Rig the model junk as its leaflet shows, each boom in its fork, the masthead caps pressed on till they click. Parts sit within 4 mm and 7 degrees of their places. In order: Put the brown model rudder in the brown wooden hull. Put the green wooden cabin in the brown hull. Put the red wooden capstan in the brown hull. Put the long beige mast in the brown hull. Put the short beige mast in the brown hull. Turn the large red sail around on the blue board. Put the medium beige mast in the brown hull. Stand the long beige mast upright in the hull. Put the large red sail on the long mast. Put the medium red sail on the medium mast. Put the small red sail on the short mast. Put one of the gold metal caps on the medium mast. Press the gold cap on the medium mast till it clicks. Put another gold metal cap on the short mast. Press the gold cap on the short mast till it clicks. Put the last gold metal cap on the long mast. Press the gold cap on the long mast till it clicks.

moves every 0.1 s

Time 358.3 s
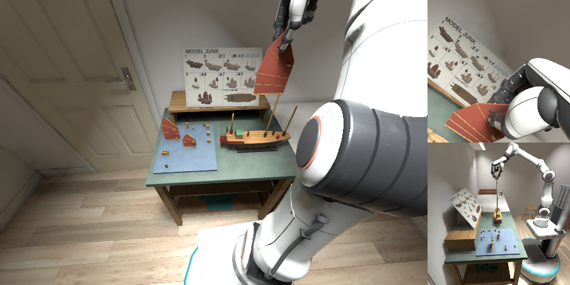C546 R555535403499600509488491599000t523557676i534575677m512573678r486561580l470555576e536527281 E492547

R500505497
R500505499
R500504499
R500504499
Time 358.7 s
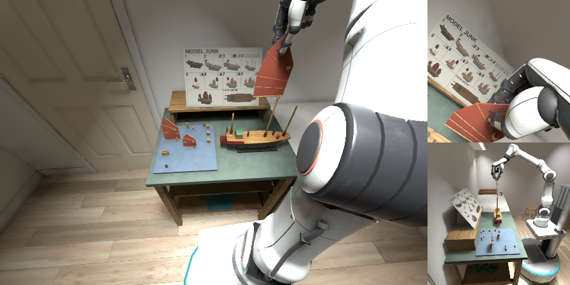C546 R555537402499600509488491599000t523557676i534575677m512573678r486561580l470555576e535527279 E492547

R500503499
R500503500
R500504500
R500503499
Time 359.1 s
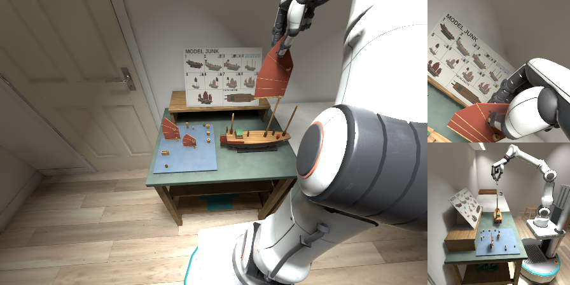C546 R555538402499600509488491599000t523557676i534575677m512573678r486561580l470555576e535527279 E492547

hold
hold
hold
R501498500
R501495500
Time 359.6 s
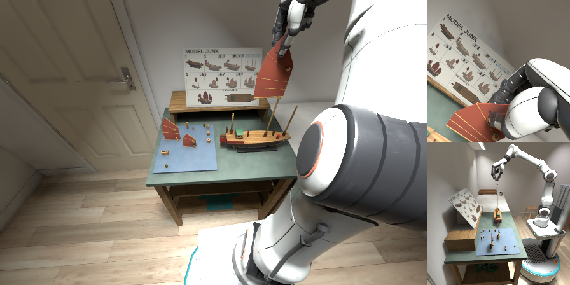C545 R555538403499600509488491599000t523557676i534575677m512573678r486561580l470555576e535527279 E492547

hold
R500498499
hold
hold
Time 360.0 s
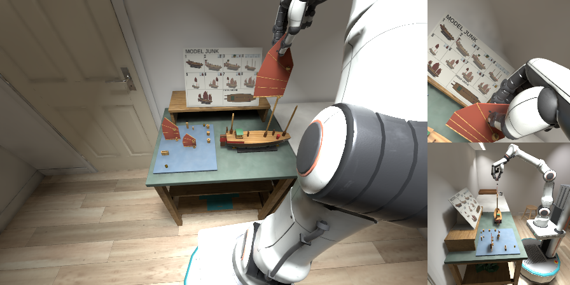C546 R555537402499600509488491599000t523557676i534575677m512573678r486561580l470555576e535527279 E492547

R501499501500499501500
R502499502
R502502501500499501500
R500503499
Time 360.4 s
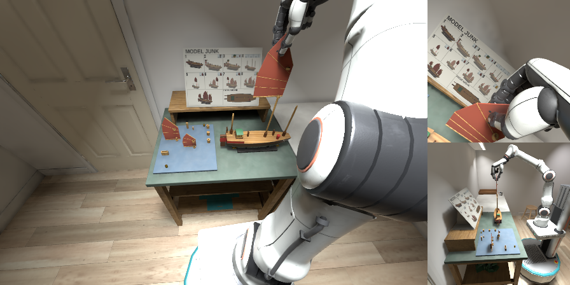C546 R556538403498600509486491599000t523557676i534575677m512573678r486561580l470555576e536527280 E492547

R500503499
R500503499
hold
hold
hold
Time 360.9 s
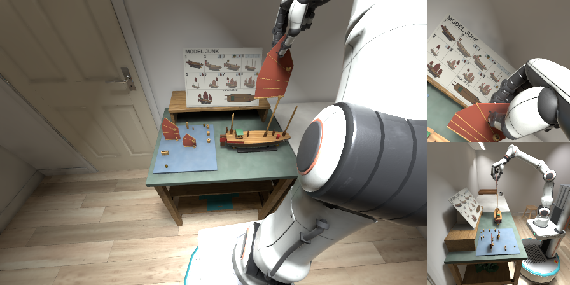C545 R555538403498600509486491599000t523557676i534575677m512573677r486561580l470555576e535527280 E492547

R500498500
R500495500
hold
R500497499
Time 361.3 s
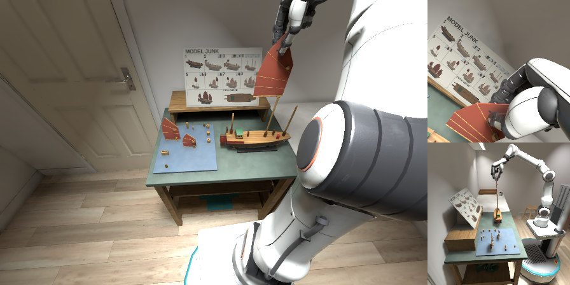C546 R555537403498600509486491599000t523557676i534575677m512573678r486561580l470555576e536527281 E492547

hold
hold
R501501500
R502502500
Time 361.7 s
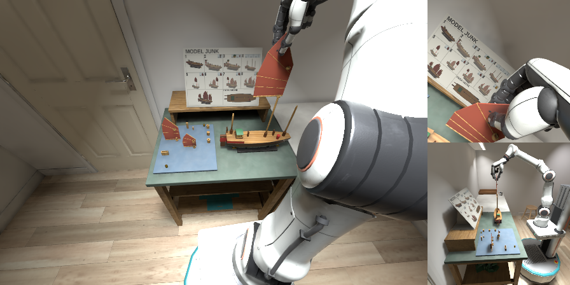C546 R556537403498600509486491599000t523557676i534575677m512573678r486561580l470555576e536527281 E492547

R502502500
R500502499
R500503499
R500503499
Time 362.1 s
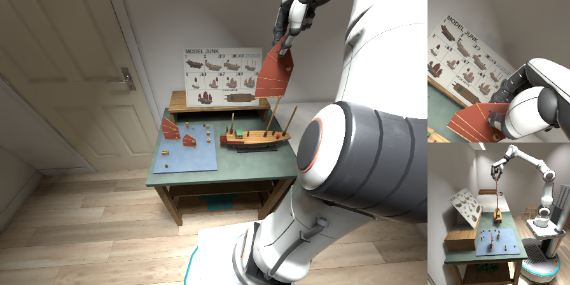C546 R556538403498600509486491599000t523557676i534575677m512573677r486561580l470555576e536527280 E492547

hold
R501503500
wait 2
R501499500
R501495500
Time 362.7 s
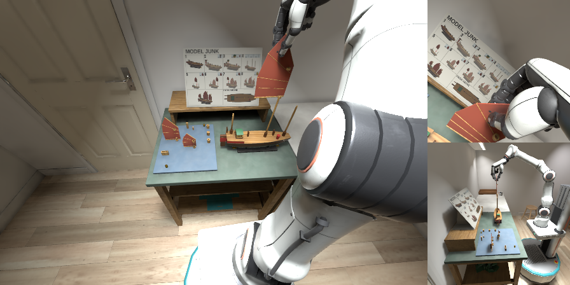C545 R556538403498600509486491599000t523557676i534575677m512573678r486561580l470555576e536527280 E492547

R500495500
hold
hold
hold
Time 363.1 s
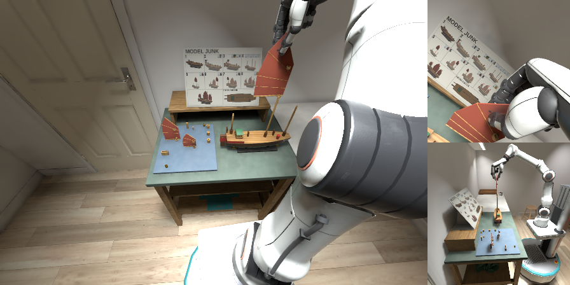C546 R556537403498600509486491599000t523557676i534575677m512573678r486561580l470555576e536527281 E492547

hold
hold
R500500499
R500501498
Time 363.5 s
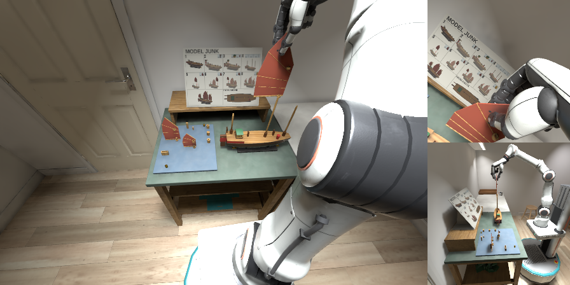C546 R556537403498600509486491599000t523557676i534575677m512573678r486561580l470555576e536527281 E492547

R499502498
R499503499
R500503499
R501502499
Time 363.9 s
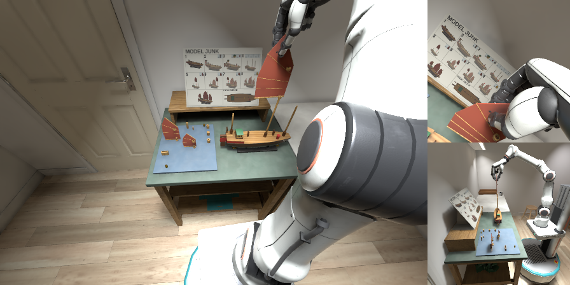C546 R556538403498600509486491599000t523557676i534575677m512573677r486561580l470555576e535527280 E492547

hold
hold
R500498500
R500495500
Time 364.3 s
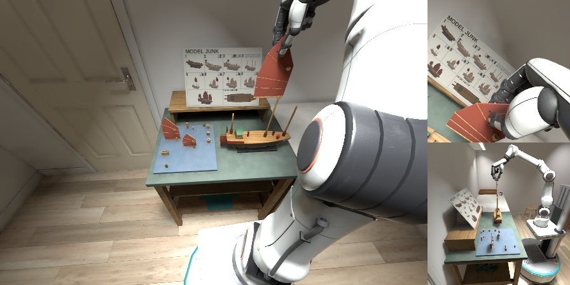C546 R556538403498600509486491599000t523557676i534575677m512573678r486561580l470555576e535527280 E492547

hold
hold
hold
R501501499
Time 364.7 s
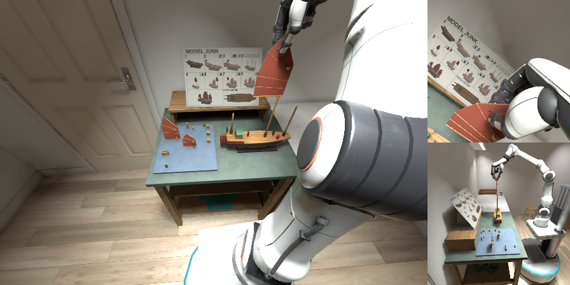C546 R556537403498600509486491599000t523557676i534575677m512573678r486561580l470555576e536527281 E492547

R501502499
R501504499
R501504499
hold
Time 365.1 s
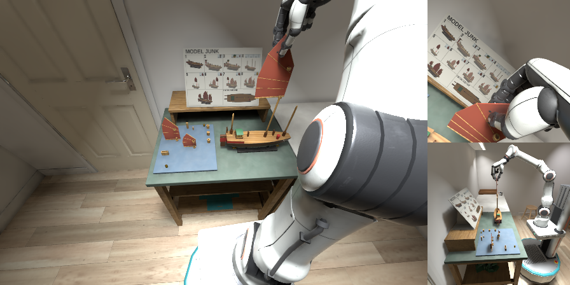C545 R556538403498600509486491599000t523557676i534575677m512573677r486561580l470555576e535527280 E492547

hold
R500499500
R500495500
hold
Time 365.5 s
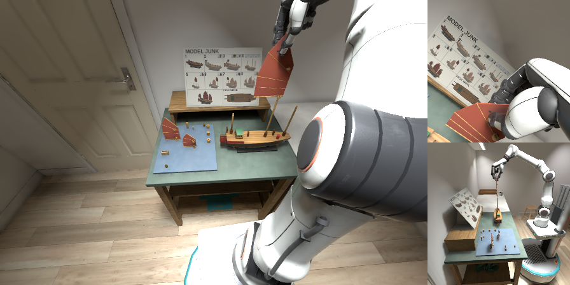C546 R556537403498600509486491599000t523557676i534575677m512573678r486561580l470555576e536527280 E492547

hold
R500499499
hold
hold
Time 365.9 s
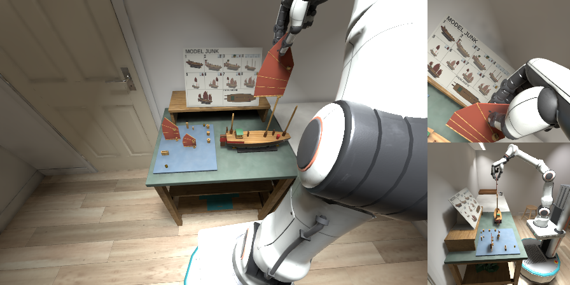C546 R556537403498600509486491599000t523557676i534575677m512573678r486561580l470555576e536527281 E492547

hold
R500501499
R499502499
R499503499
R499503499
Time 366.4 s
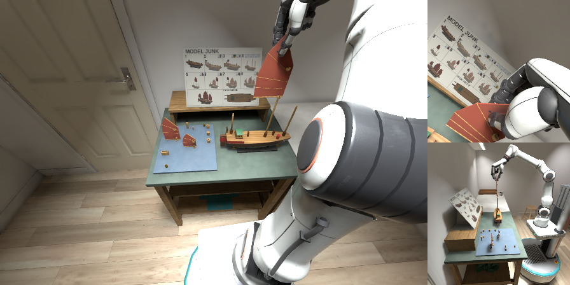C546 R556538403498600509486491599000t523557676i534575677m512573677r486561580l470555576e535527280 E492547

R500502499
hold
hold
R501498500
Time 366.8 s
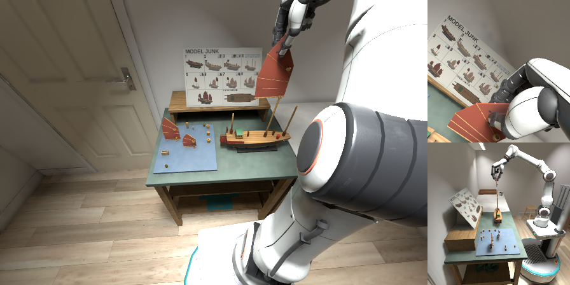C546 R556538403498600509486491599000t523557676i534575677m512573677r486561580l470555576e535527280 E492547

R501495500
hold
R500497499500499501500
hold
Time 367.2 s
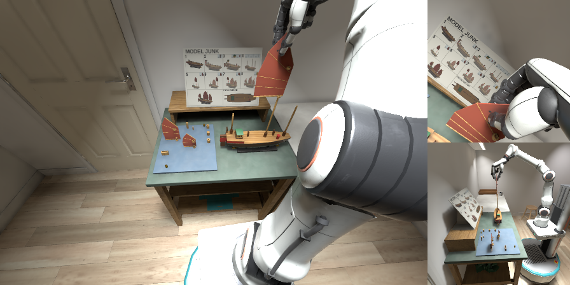C546 R556537403497600509486491599000t523557676i534575677m512573678r486561580l470555576e536527281 E492547

R500499499500500500500
hold
hold
hold
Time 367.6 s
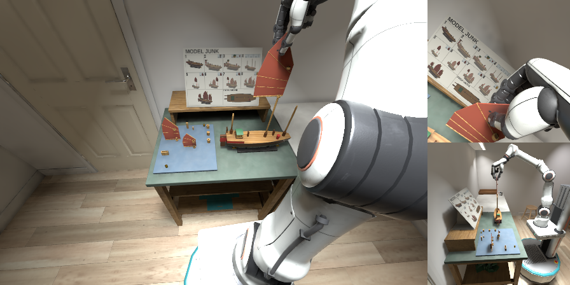C546 R556537403497600509486491599000t523557676i534575677m512573678r486561580l470555576e536527281 E492547

hold
R499501499
R499503498
R499504498
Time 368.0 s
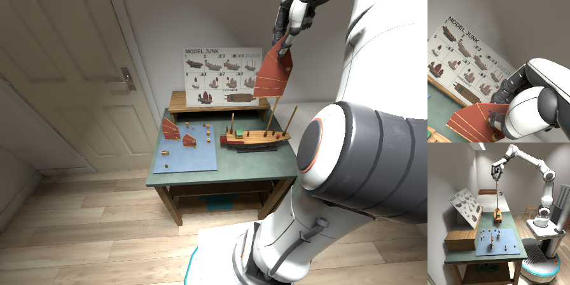C546 R555538403497600509486491599000t523557676i534575677m512573678r486561580l470555576e535527280 E492547

R500503499
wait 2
R500500499
hold
R500501499
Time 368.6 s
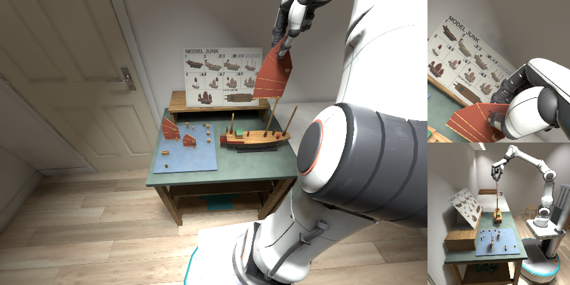C546 R555539402497600509486491599000t523557676i534575677m512573678r486561580l470555576e535527279 E492547

R500507499
R500514499
R500520500
R500523500
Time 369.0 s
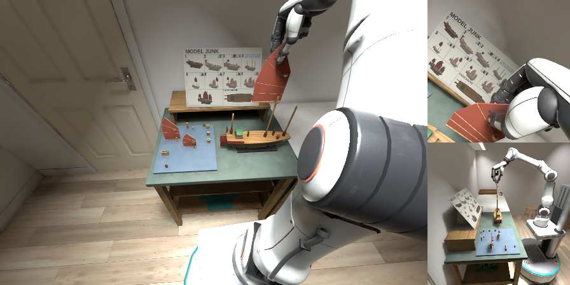C546 R555545403497600509486491599000t523557676i534575677m512573678r486561580l470555576e534526277 E492547

R500524499
R500524499
R500524499
R500524500
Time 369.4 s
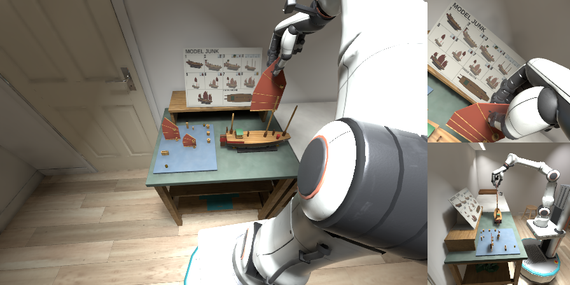C546 R555556403497600508486491599000t523557676i534575677m512573678r486561580l470555576e533526273 E492547

R500519500
R500515499
R501508499
hold
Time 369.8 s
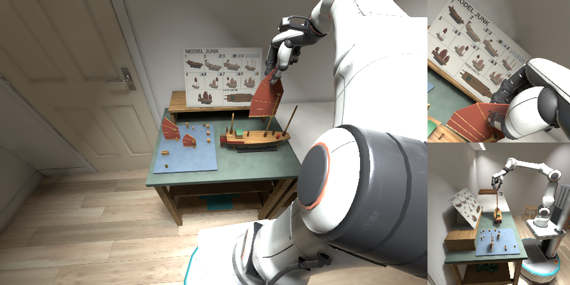C546 R555563403497600509486491599000t523557676i534575677m512573678r486561580l470555576e532526271 E492547

hold
hold
R500502500
R500505500
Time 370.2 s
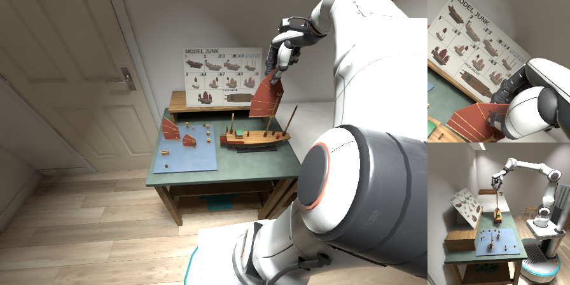C546 R555564403497600509486491599000t523557676i534575677m512573678r486561580l470555576e532526271 E492547

R500506500
R501505499
R501504499
R500504499
